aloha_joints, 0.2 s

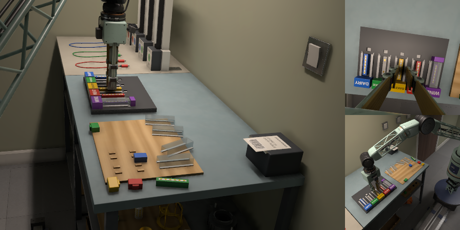R joints 5 61 55 0 65 68, 1061 -81 924, 0 0 -100, -95 -30 0, 28. Torso joints 113. Base. Camera -332 -293 1438, 91 -2 -41, 1 -100 9
[0.080, 1.057, 0.952, 0.005, 1.129, 1.187, 0.16, 0.113, 0.000, 0.000, 0.000]

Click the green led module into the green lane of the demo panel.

[0.098, 0.987, 1.077, 0.007, 1.080, 1.181, 0.20, 0.113, 0.000, 0.000, 0.000]
